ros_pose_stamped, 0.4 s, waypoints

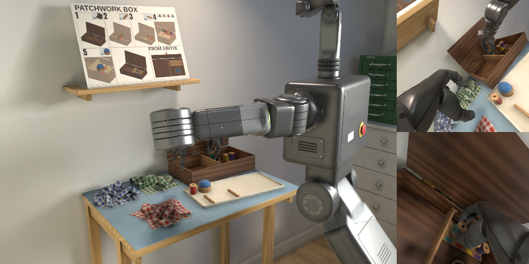R 579 -176 72, 11 -2 -99, 96 -25 11, 20, tips 16 27 124, 23 63 125, 6 61 125, -10 43 56, -22 42 51. L 462 177 172, 26 -22 -94, -73 60 -34, 73, tips 15 -2 125, 24 -90 126, 6 -91 125, -10 -40 66, -21 -39 60. Base. Camera -393 1082 604, 62 -74 -26, -77 -64 -2
right_pose: {position: {x: 0.5789, y: -0.1756, z: 0.0723}, orientation: {x: 0.789, y: 0.612, z: 0.036, w: 0.042}}
right_gripper: {position: 0.0202}
right_thumb: {thumb_x: 0.0161, thumb_y: 0.0266, thumb_z: 0.1240}
right_index: {index_x: 0.0230, index_y: 0.0625, index_z: 0.1251}
right_middle: {middle_x: 0.0058, middle_y: 0.0610, middle_z: 0.1254}
right_ring: {ring_x: -0.0104, ring_y: 0.0430, ring_z: 0.0557}
right_little: {little_x: -0.0219, little_y: 0.0416, little_z: 0.0509}
left_pose: {position: {x: 0.4617, y: 0.1765, z: 0.1716}, orientation: {x: -0.422, y: 0.890, z: -0.156, w: 0.074}}
left_gripper: {position: 0.0732}
left_thumb: {thumb_x: 0.0154, thumb_y: -0.0024, thumb_z: 0.1245}
left_index: {index_x: 0.0238, index_y: -0.0904, index_z: 0.1257}
left_middle: {middle_x: 0.0064, middle_y: -0.0909, middle_z: 0.1253}
left_ring: {ring_x: -0.0098, ring_y: -0.0400, ring_z: 0.0660}
left_little: {little_x: -0.0211, little_y: -0.0387, little_z: 0.0598}
base: {forward: 0.0000, left: 0.0000, turn_left: 0.000}

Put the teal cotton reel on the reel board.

right_pose: {position: {x: 0.5790, y: -0.1748, z: 0.0694}, orientation: {x: 0.789, y: 0.612, z: 0.037, w: 0.042}}
right_gripper: {position: 0.0053}
right_thumb: {thumb_x: 0.0165, thumb_y: 0.0367, thumb_z: 0.1216}
right_index: {index_x: 0.0226, index_y: 0.0568, index_z: 0.1234}
right_middle: {middle_x: 0.0063, middle_y: 0.0575, middle_z: 0.1242}
right_ring: {ring_x: -0.0106, ring_y: 0.0433, ring_z: 0.0555}
right_little: {little_x: -0.0214, little_y: 0.0416, little_z: 0.0508}
left_pose: {position: {x: 0.4618, y: 0.1764, z: 0.1715}, orientation: {x: -0.422, y: 0.890, z: -0.156, w: 0.074}}
left_gripper: {position: 0.0733}
left_thumb: {thumb_x: 0.0155, thumb_y: -0.0025, thumb_z: 0.1244}
left_index: {index_x: 0.0237, index_y: -0.0906, index_z: 0.1257}
left_middle: {middle_x: 0.0064, middle_y: -0.0913, middle_z: 0.1253}
left_ring: {ring_x: -0.0098, ring_y: -0.0399, ring_z: 0.0660}
left_little: {little_x: -0.0208, little_y: -0.0387, little_z: 0.0598}
